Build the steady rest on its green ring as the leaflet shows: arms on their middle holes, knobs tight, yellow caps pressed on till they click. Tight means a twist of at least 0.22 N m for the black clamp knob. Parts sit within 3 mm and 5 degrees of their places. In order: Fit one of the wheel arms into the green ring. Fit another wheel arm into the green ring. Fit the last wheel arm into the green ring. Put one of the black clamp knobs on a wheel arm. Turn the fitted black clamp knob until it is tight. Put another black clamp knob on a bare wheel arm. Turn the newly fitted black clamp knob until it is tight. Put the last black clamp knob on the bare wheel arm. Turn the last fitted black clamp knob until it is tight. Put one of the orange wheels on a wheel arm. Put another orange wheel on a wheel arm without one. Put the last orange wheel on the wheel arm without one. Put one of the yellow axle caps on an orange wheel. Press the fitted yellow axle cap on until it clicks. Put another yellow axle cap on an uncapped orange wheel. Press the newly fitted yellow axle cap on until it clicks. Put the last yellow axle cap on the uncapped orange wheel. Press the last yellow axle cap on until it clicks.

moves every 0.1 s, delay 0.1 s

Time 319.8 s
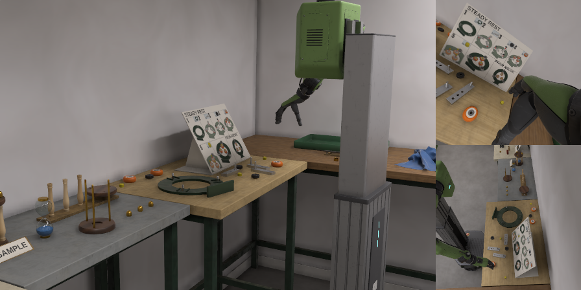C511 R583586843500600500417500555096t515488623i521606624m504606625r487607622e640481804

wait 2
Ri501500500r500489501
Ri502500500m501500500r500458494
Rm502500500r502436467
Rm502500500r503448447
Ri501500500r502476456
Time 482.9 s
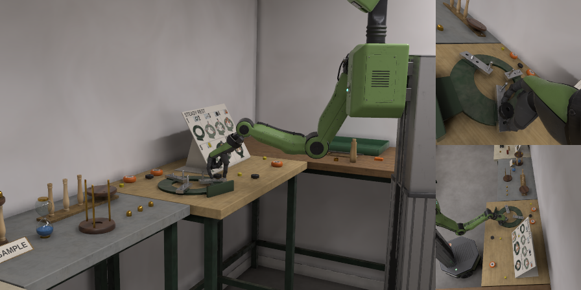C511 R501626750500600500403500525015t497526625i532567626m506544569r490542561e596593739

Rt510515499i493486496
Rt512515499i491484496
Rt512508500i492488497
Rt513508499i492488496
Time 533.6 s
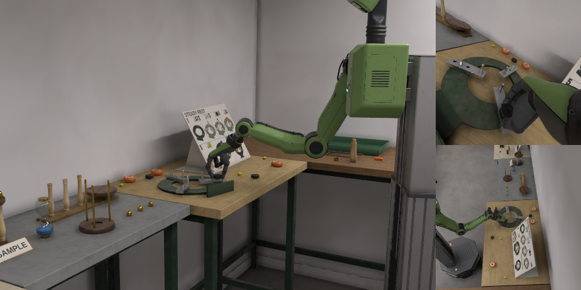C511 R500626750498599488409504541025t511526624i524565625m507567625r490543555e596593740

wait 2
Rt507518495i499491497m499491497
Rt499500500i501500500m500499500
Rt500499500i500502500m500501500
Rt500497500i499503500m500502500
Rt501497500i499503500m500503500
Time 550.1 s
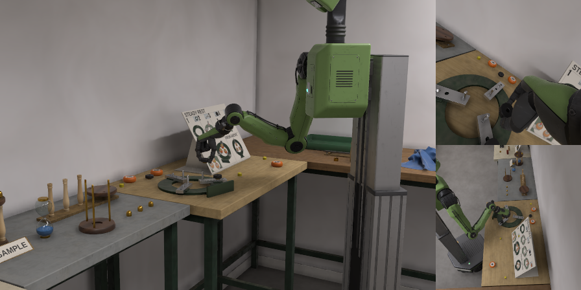C511 R486610751493600503413492549017t514525624i515568625m506546562r490543556e579592762

R505498501 B501500513
B498500529
B499500547
B500500558
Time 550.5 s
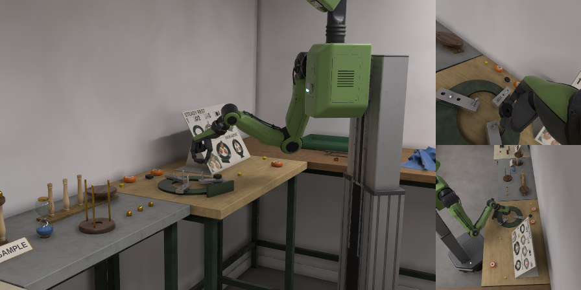C511 R483610743492600502410492543017t514525624i515568625m506546562r490543556e572592760

R497501498 B500500560
B500500555
B500500542
B500500525
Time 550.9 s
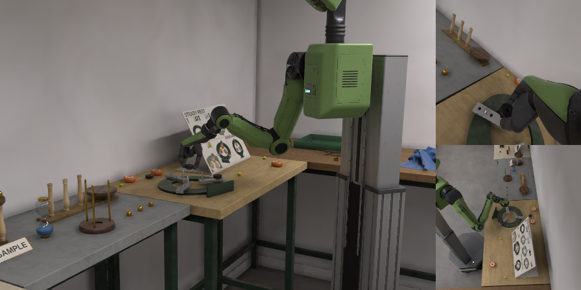C511 R473610720492600501404492528017t514525624i515568625m506546562r490543556e560592753

R500500501
hold
hold
hold
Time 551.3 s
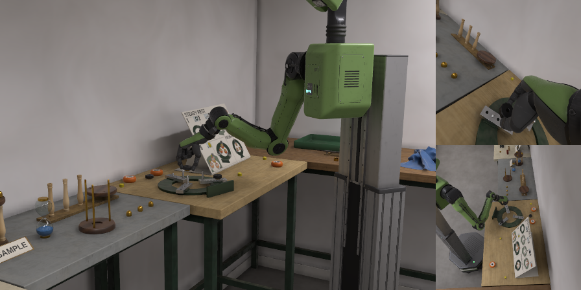C511 R472610717492600501404492525017t514525624i515568625m506546562r490543556e557592751

hold
hold
R498503502499505496500
R495507505499509492500
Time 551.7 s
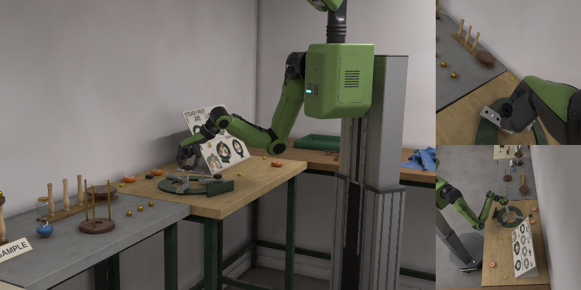C511 R473610717492600501404492526017t514525624i515568625m506546562r490543556e557592751

R492512507499509494500
R491515509500506497500
R494510507500503499500
R498503503
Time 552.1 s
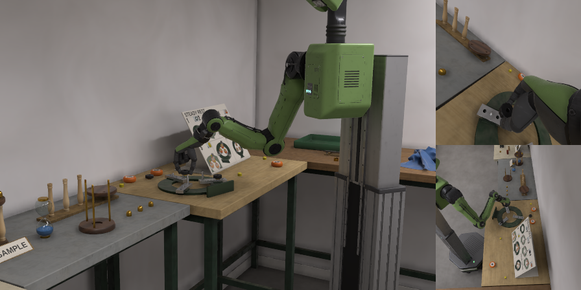C511 R470616720500600500407500537017t514525624i515568625m506546562r490543556e553592748

hold
hold
hold
R500501500
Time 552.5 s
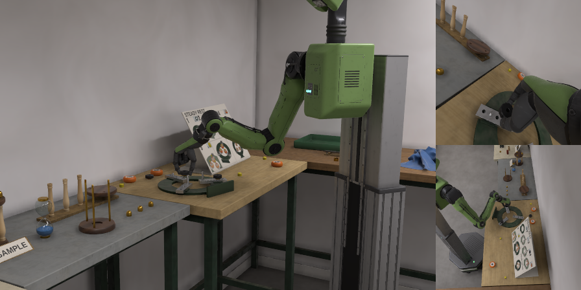C511 R469616720500600500407500537017t514525624i515568625m506546562r490543556e553592748

hold
R501501500
hold
R500500500
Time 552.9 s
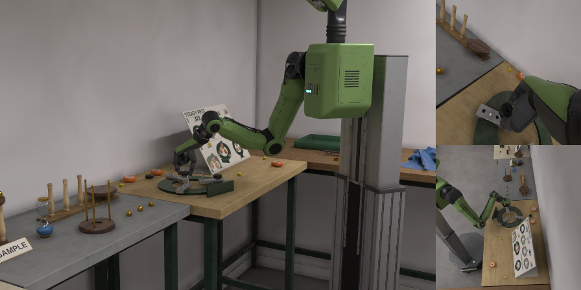C511 R470616720500600500407500537017t514525624i515568625m506546562r490543556e553592748

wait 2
R499503496500498500500
R498506493500495500500
R497510490500493500500
R496512489500493500500
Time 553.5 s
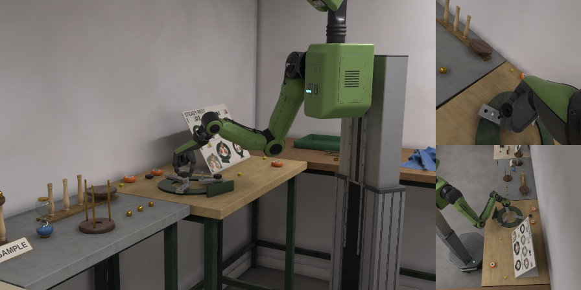C511 R469618719500600500406500534017t514525624i515568625m506546562r490543556e553592747

R497510492500494500500
R499507496
R500504499
R500502500
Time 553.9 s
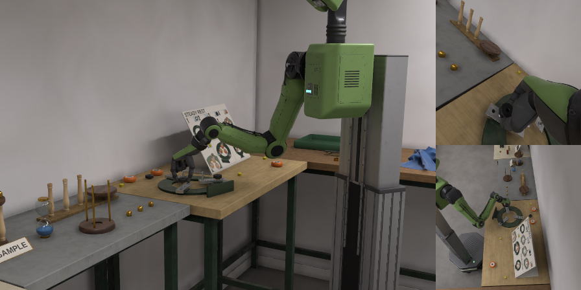C511 R468622716500600500403500526017t514525624i515568625m506546562r490543556e554594744

hold
hold
hold
R501502500500499500500
R501504499
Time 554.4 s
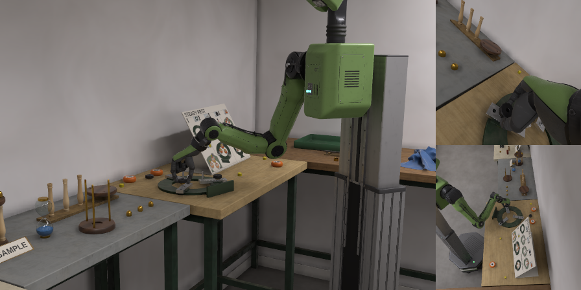C511 R468623716500600500403500526017t514525624i515568625m506546562r490543556e555594744

R500506499500499500500
R500506500
R500505500500499500500
R500503500
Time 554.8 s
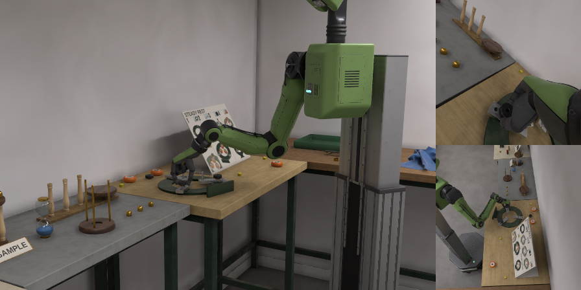C511 R468625716500600500403500525017t514525624i515568625m506546562r490543556e555594744

hold
R500501500
hold
Rt501515496i502485496
Rt501503499i501497499m500500501r500500501
Rt500495500i500505500m500500502r500499502
Rt496496500i503504500m500500503r500499503
Rt490499500i510501500m500500503
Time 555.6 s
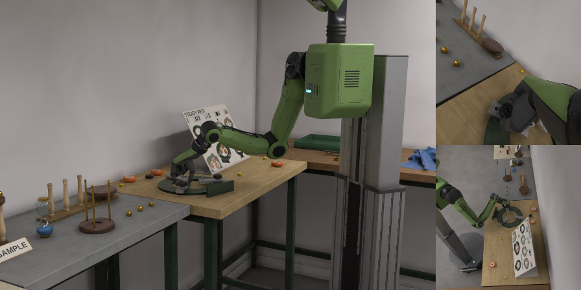C511 R468626716500600500403500524019t514524624i515570625m506546563r490543556e556594744

Rt484504500i516496500r500500502
Rt483509500i516492500m500500502
Rt490510500i509491500r500500502
Rt501512500i499489499m500499502
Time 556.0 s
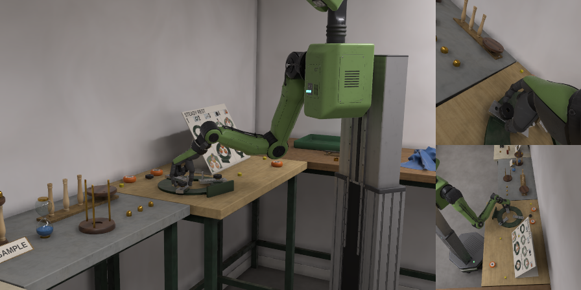C511 R468626716500600500403500524017t499525624i530568625m506546566r490542559e556594744

Rt511515499i493486496
Rt512515498i491485495m500500501
Rt513508500i493489497
Rt513507499i493489496
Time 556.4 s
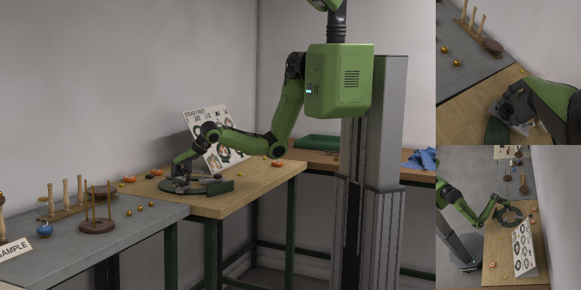C511 R468626716500600500403500524003t498535624i531561625m506545568r490542561e556594744

Rt513507499i492489496
Rt513509497i492489495m500500501r500500501
Rt514510497i492489495
Rt514512496i492488495
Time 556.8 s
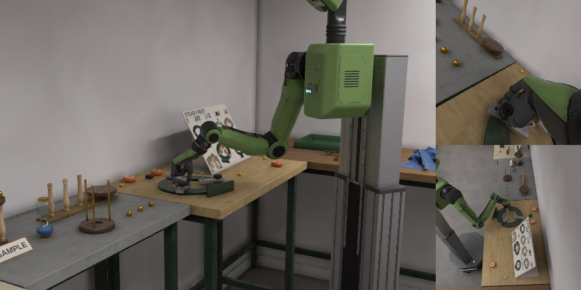C511 R468626716500600500403500524010t502530625i527564625m506545568r490542561e556594744

Rt513513496i493487495
Rt512515496
Ri498485496
Rt503498500i498502500
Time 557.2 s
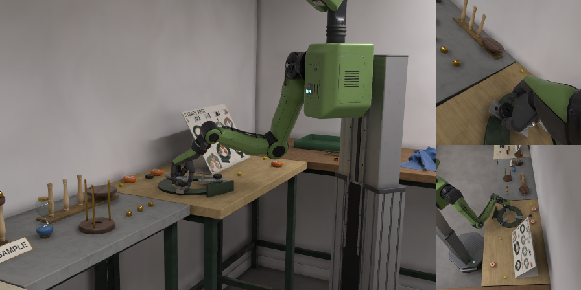C511 R468626716500600500403500524016t510526625i518568625m506545569r490542561e556594744

Rt502495499i499505500
Rt499495500i501504500
Rt493498500i507502500
Rt486503500i513497500
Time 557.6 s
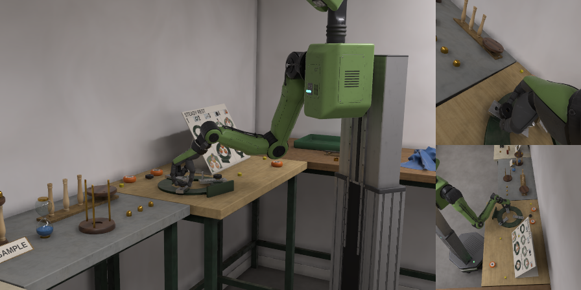C511 R468626716500600500403500524022t514522624i515572625m506545569r490542561e556594744

Rt483508500i516493500
Rt487510500i512491500
Rt497511500i504490499
Rt507514499i495487497
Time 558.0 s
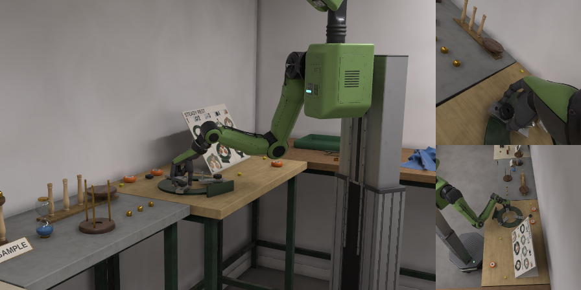C511 R468626716500600500403500524015t496526625i532567625m506545569r490542561e556594744

Rt512516499i491485496
Rt513509500i492488497
Rt513508499i493489496
Rt514508499i493489496
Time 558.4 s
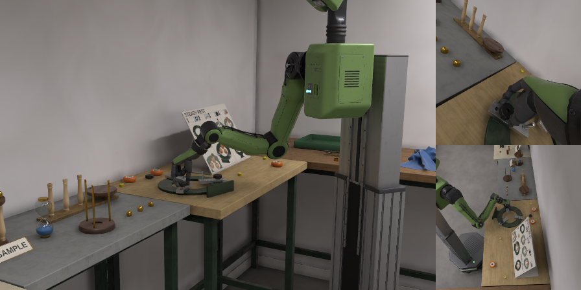C511 R468626716500600500403500524005t498533624i530562625m506545569r490542561e556594744

Rt514510498i493489495
Rt514511497i492489495
Rt515512496i492488495
Rt514513496i492487495
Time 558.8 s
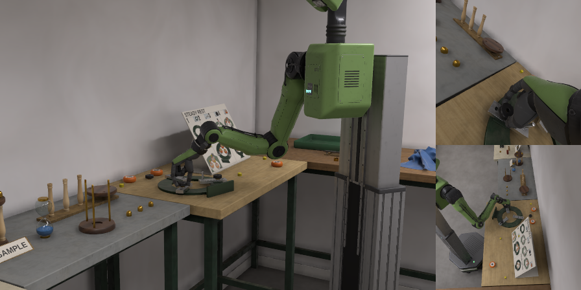C511 R468626716500600500403500524011t503529625i526565625m506545569r490542561e556594744

Rt513515495i494486495
Rt511516495i496485495
Rt504499500i497501500
Rt501496500i498504500
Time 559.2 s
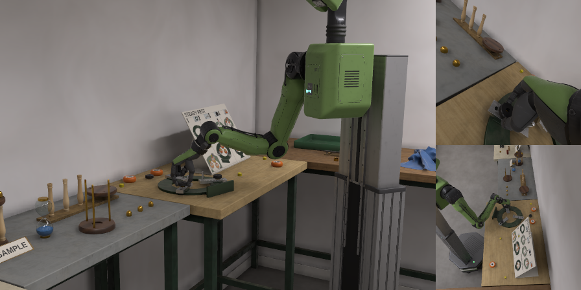C511 R468626716500600500403500524016t513525625i516568625m506545569r490542561e556594744

Rt500496500i500505500
Rt496497500i505503500
Rt488501500i511499500
Rt483506500i516494500
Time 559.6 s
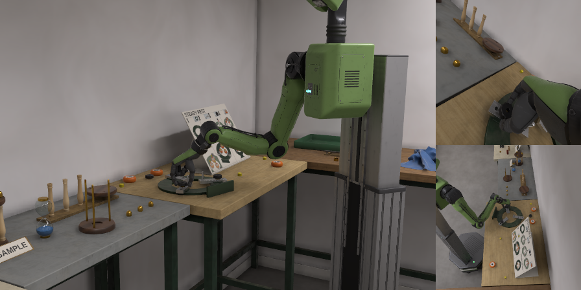C511 R468626716500600500403500524023t513521625i516573625m506545569r490542561e556594744

Rt484509499i515491500
Rt493510499i507491499
Rt504513499i498488498
Rt511515499i492485496
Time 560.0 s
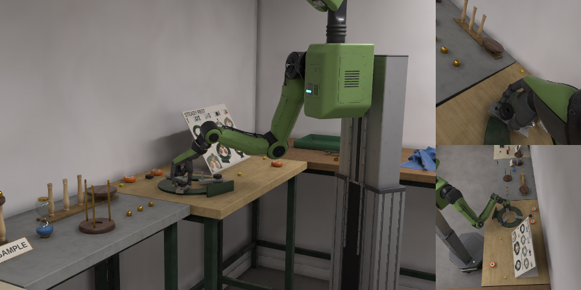C511 R468626716500600500403500524011t495528624i534564625m506545569r490542561e556594744

Rt514510500i492488497
hold
Rt513508499i492489496
Rt513509498i492489495
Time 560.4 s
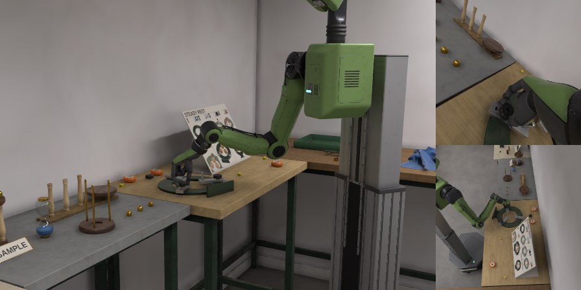C511 R468626716500600500403500524007t500532625i530562625m506545569r490542561e556594744

Rt514510497i492489495
R501501500t514512497i492488495
Rt514513496i493488495
Rt513514495i493486495
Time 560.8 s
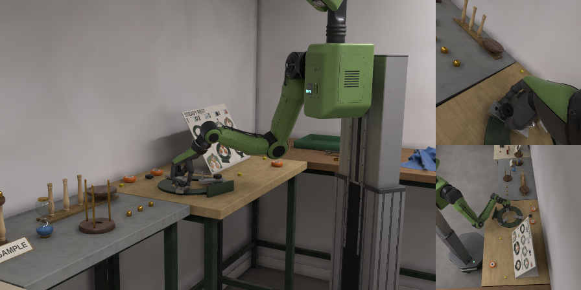C511 R468626716500600500403500524013t505528625i524566625m506545569r490542561e556594744

Rt511515495
Rt504499500i496500500
Rt501498500i498503500
Rt500496500i499505500
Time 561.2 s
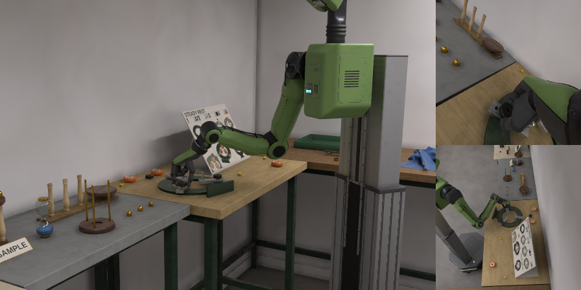C511 R468626716500600500403500524017t514525624i515568625m506545569r490542561e556594744

Rt498497500i502503500
Rt492499500i509500500
Rt485504500i515496500
Rt483508500i516492500
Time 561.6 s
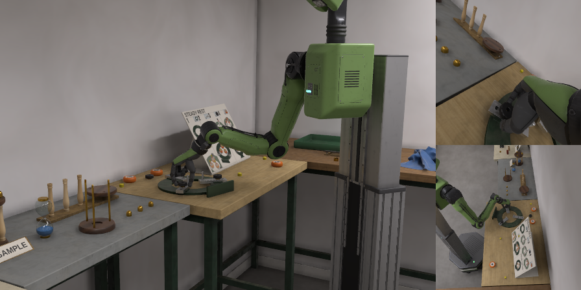C511 R468626716500600500403500524023t511521624i518573625m506545569r490542561e556594744

Rt489510500i511491500
Rt499512500i501489499
Rt509515499i494486497
Rt512515498i491485495
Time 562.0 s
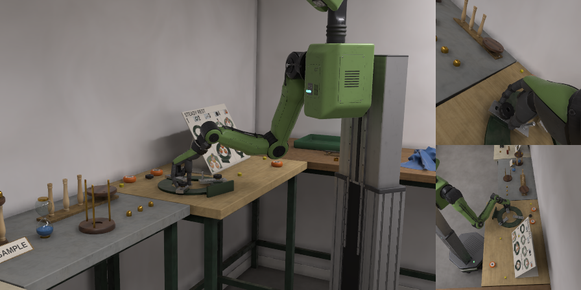C511 R468626716500600500403500524009t495530624i533563625m506545569r490542561e556594744

Rt513509500i492488496
Rt513508499i492489496
Rt513507499i492489496
Rt514509498i492489495
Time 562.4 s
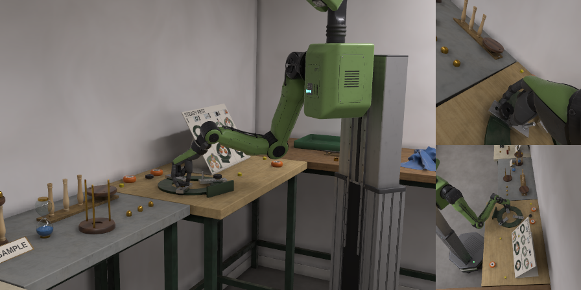C511 R468626716500600500403500524006t500533625i530563625m506545569r490542561e556594744

Rt514510497i492488495
Rt514512496i492487495
Rt514513495i493486495
Rt512515495i494486495
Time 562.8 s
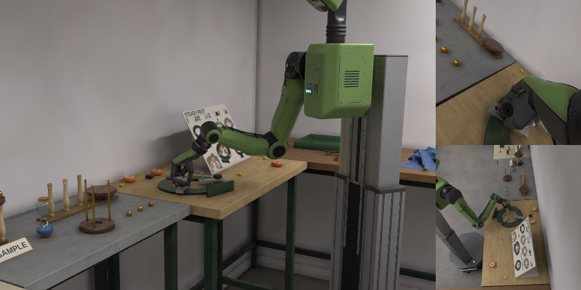C511 R468626716500600500403500524014t506527625i523567625m506545569r490542561e556594744

Rt510516495
Rt502499500i497501500
Rt500496500i500504500
Rt498495500i501504500
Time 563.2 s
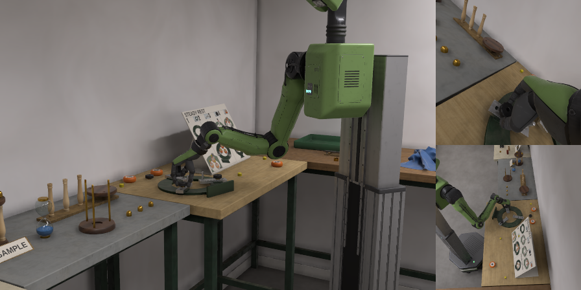C511 R468626716500600500403500524017t515525624i515569625m506545569r490542561e556594744

Rt494498500i506502500
Rt487502500i512498500
Rt483507500i516493500
Rt485509499i514492499
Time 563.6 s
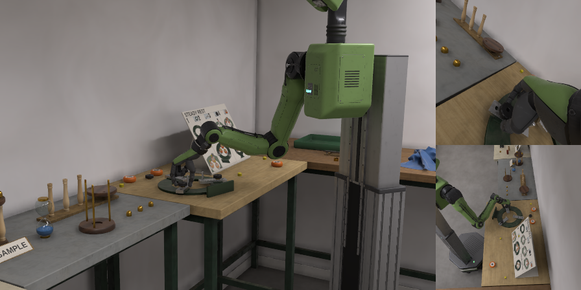C511 R468626716500600500403500524022t509521625i521572625m506545569r490542561e556594744

Rt494511500i505491499
Rt505513500i496488498
Rt512515499i492485496
Rt514509500i493488497
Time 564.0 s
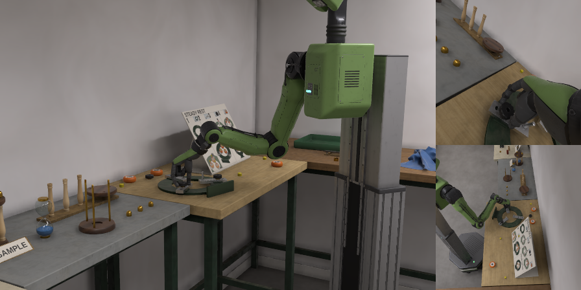C511 R468626716500600500403500524009t495531624i533563624m506545569r490542561e556594744

Ri493489496
Rt513508499i492489496
Rt513509498i491489495
Rt514510497i491489495
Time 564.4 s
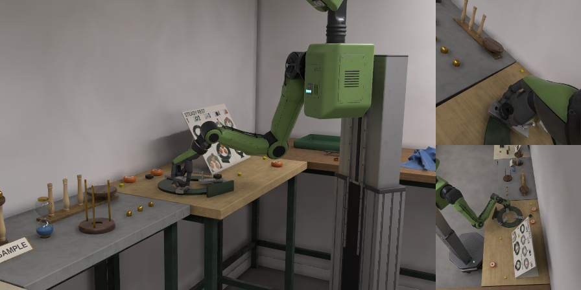C511 R468626716500600500403500524008t500531625i530563625m506545569r490542561e556594744

Rt515511496i492488495
Rt514513496i493487496
Rt513514496i495486496
Ri496485496
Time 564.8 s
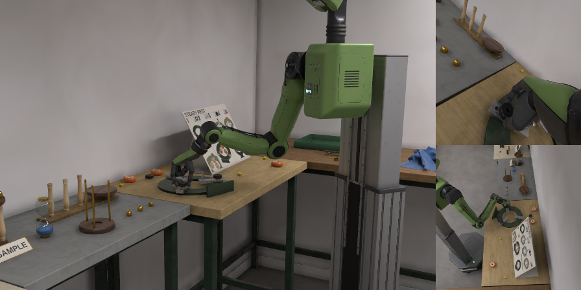C511 R468626716500600500403500524015t508527625i521567625m506545569r490542561e556594744

Rt504499499i496500499
Rt502497499i498503499
Rt500495500i499504500
Rt497497500i504503500
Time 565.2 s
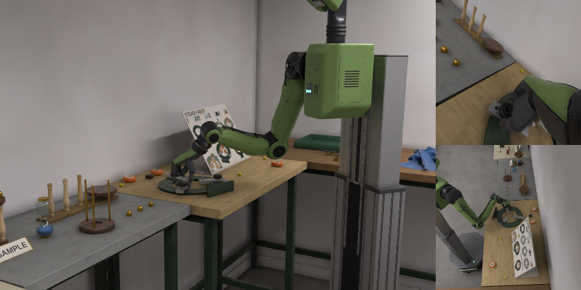C511 R468626716500600500403500524019t514524624i515570625m506545569r490542561e556594744

Rt490500500i510500500
Rt484505500i516495500
Rt483509500i515492500
Rt491510500i509491500
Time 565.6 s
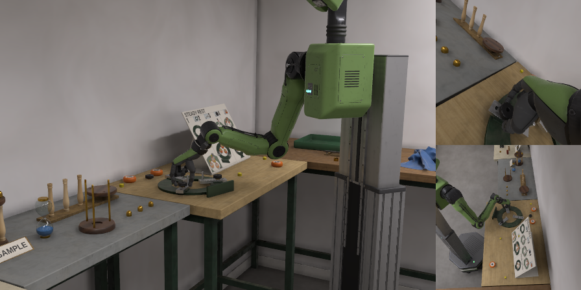C511 R468626716500600500403500524021t505522624i524571625m506545569r490542561e556594744

Rt501512500i499489499
Rt510515499i493486497
Rt512515498i491485495
Rt513508499i493488496
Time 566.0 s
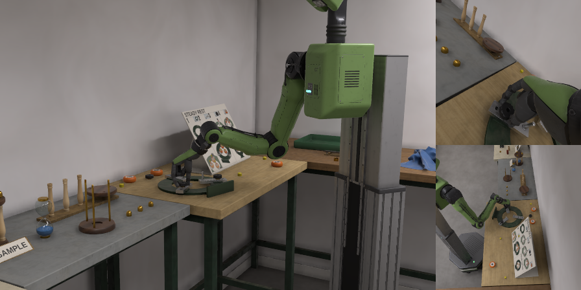C511 R468626716500600500403500524005t497533625i532562625m506545569r490542561e556594744

Rt513508499i493489496
Rt514508499i492489496
Rt514509498i492489495
Rt514511497i491488495
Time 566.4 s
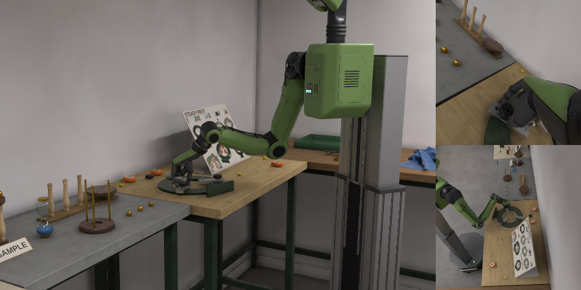C511 R468626716500600500403500524008t501531624i529564625m506545569r490542561e556594744

Rt514512496i492487495
Rt514514496i493486495
Ri495485495
Rt510516495
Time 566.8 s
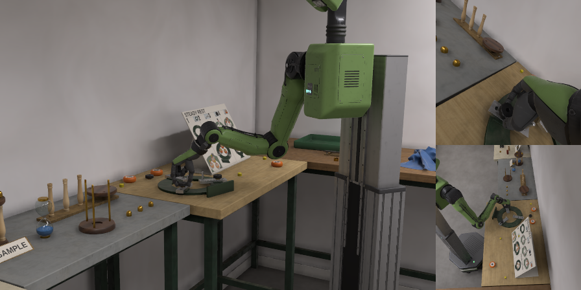C511 R468626716500600500403500524015t509526625i519568625m506545569r490542561e556594744

Rt502498499i498502500
Rt500495499i500505500
Rt498495500i502505500
R500500499t492498500i507502500
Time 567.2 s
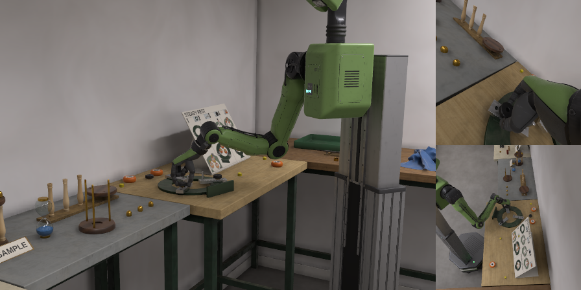C511 R468626716500600500403500524019t514523624i514570625m506545569r490542561e556594744

Rt486503500i514497500
Rt482508500i516492500
Rt487510500i512491500
Rt497511500i503490499
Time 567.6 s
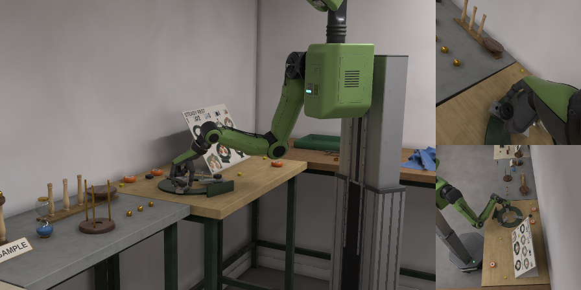C511 R468626716500600500403500524019t501523625i528570625m506545569r490542561e556594744

Rt508514499i495487497
Rt513516499i492485496
Rt514509500i493488497
Ri493489496
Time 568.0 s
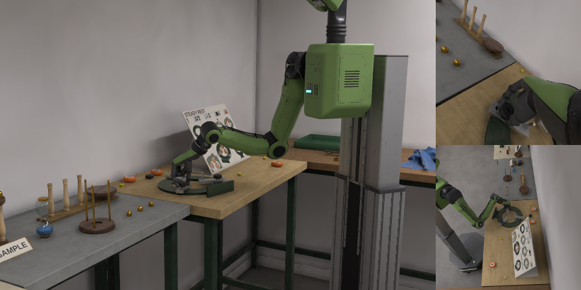C511 R468626716500600500403500524005t497534624i531562625m506545569r490542561e556594744

Rt513508499i492489496
Rt513509498i492489495
Rt513510497i491489495
Rt514511496i492488495
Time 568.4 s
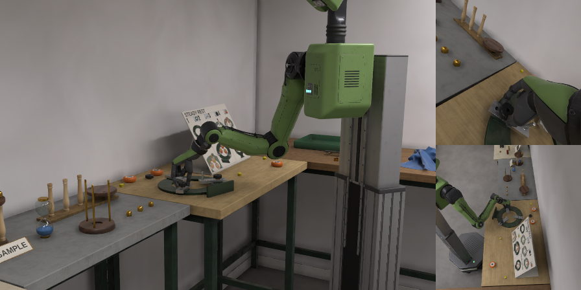C511 R468626716500600500403500524009t502530625i528564625m506545569r490542561e556594744

Rt514513495i492487495
Rt512515495i494486495
Rt510516495
Rt503499500i497501500
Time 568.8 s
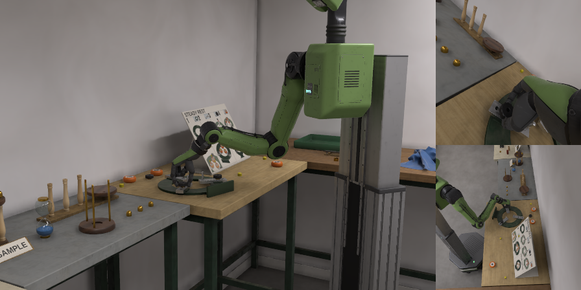C511 R468626716500600500403500524016t511525625i518568625m506545569r490542561e556594744

Rt501496500i499504500
Rt500496500i500505500
Rt495497500i504503500
Rt488501500i511499500
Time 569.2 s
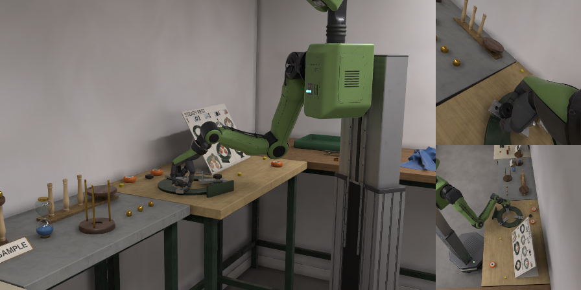C511 R468626716500600500403500524021t514522625i515572625m506545569r490542561e556594744

Rt483506500i516494500
Rt484509499i515491500
Rt493510499i508490499
Rt503513499i498488498
